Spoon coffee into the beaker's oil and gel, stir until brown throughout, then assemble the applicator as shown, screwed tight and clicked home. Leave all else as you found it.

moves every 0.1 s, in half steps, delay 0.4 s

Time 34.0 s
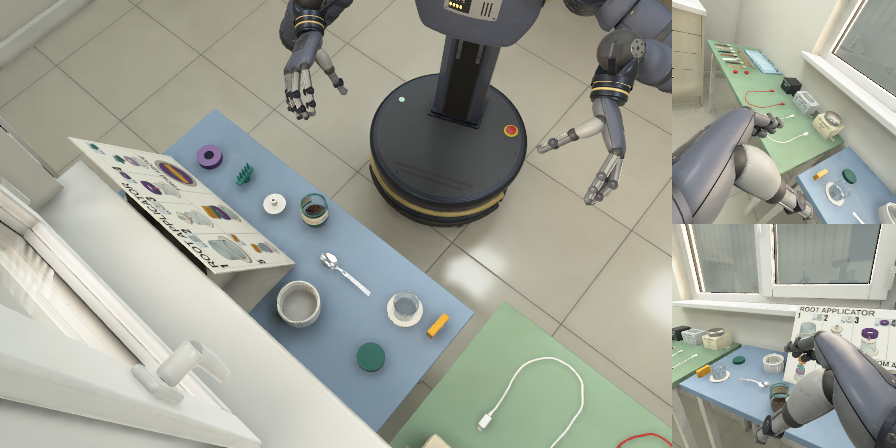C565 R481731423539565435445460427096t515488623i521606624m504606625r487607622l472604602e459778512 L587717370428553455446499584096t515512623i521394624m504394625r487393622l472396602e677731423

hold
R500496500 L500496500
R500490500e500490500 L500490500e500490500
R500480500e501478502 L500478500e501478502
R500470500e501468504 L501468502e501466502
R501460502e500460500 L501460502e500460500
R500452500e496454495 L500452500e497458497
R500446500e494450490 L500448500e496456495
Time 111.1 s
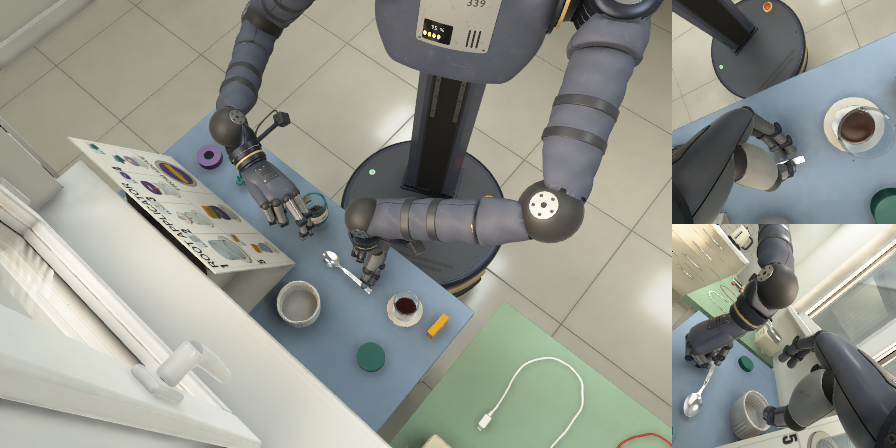C565 R466745361521582447560446441060t515509625i523585626m507584625r490540566l479539560e447729476 L500781344474578444462438431004t515463624i524444625m506444625r490457556l478458551e568693341

Lr500500502l500500502
Lr500500502
hold
Lt500501500r500501501l501500501
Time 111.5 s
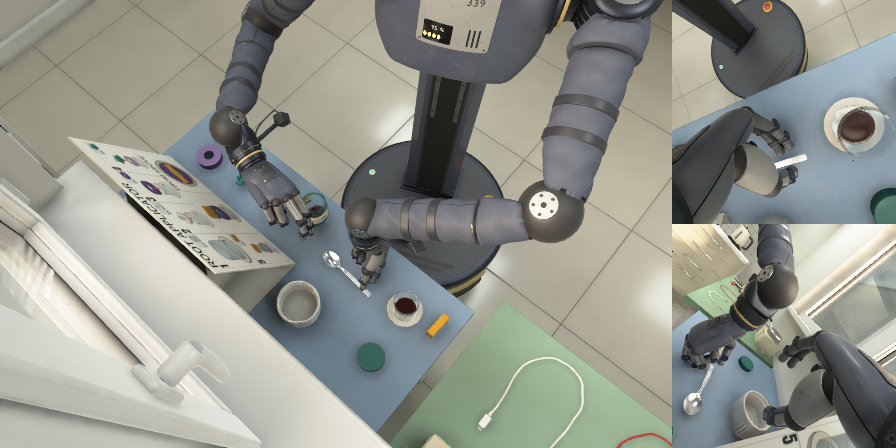C565 R466745361521582447560446441060t515509625i523585626m507584625r490540566l479539560e447729476 L500781344474578444462438431019t515470624i523436625m506436625r490459562l479460556e568693341

Lr500501501
hold
Rt500495501i498505501m499489496 Lr500500501l500501501
Rt500488500i495513500m498470482 Lr500500501
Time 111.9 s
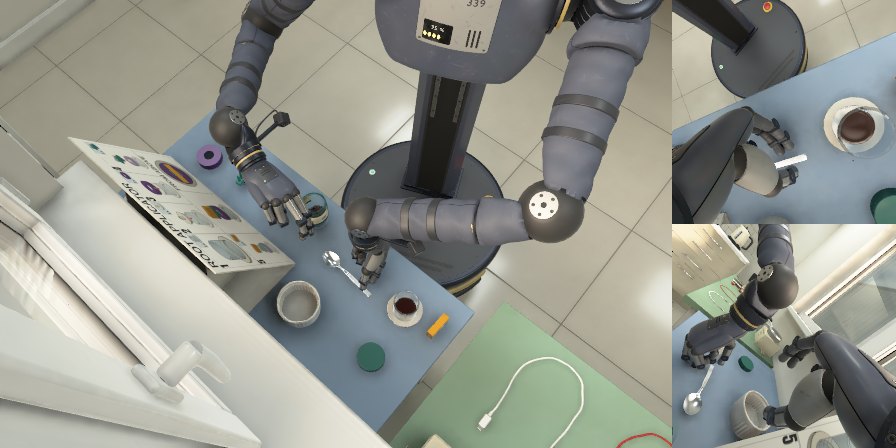C565 R466745361521582447560446441060t515509625i523585626m507584625r490540566l479539560e447729476 L500781344474578444462438431019t515470624i523436625m506436625r490459564l478460558e568693341

Rt501482499i495515499m499463464
Ri494512498m501474459
Rt500489498i496507498m501488472
Ri497505499m501496488
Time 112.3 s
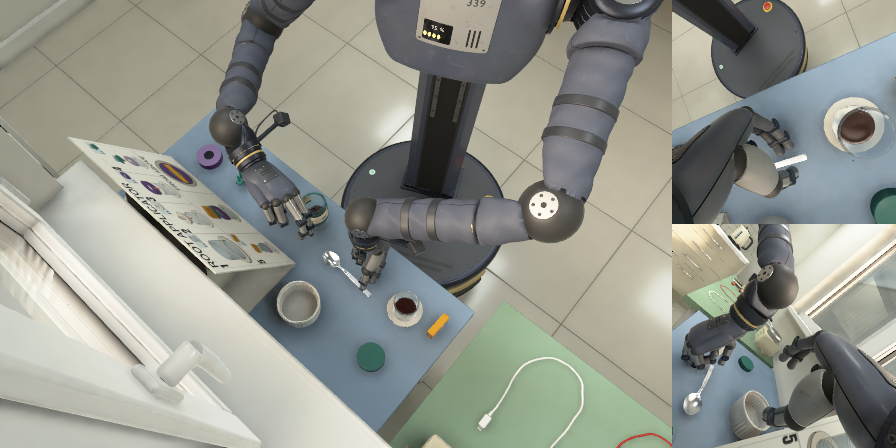C565 R466745361521582447560446441061t515507625i523588626m506578623r490540566l479539560e447729476 L500781344474578444462438431020t515471624i523436625m506436625r490460566l479461559e568693341

Rm500498493
hold
hold
hold
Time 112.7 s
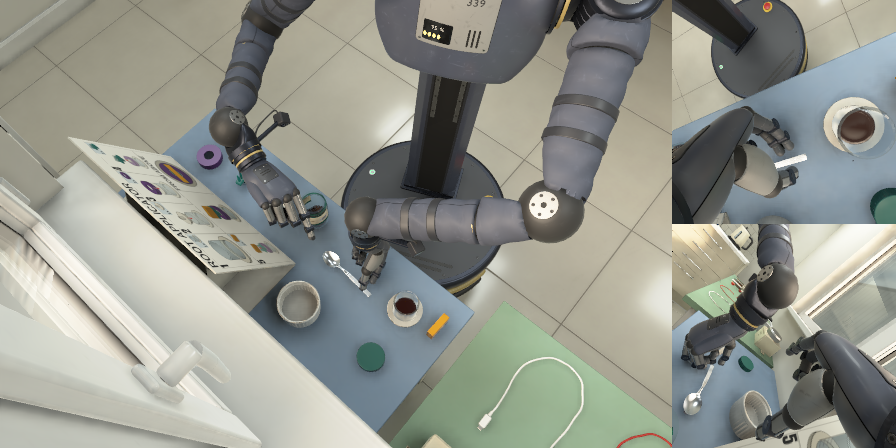C565 R466745361521582447560446441069t515489623i516603624m506545580r490540566l479539560e447729476 L500781344474578444462438431020t515471624i523436625m506436625r490460566l478461560e568693341

hold
hold
hold
R495500509510508492500t500506502i500494502 L505474507t500503500i500497500m500497500
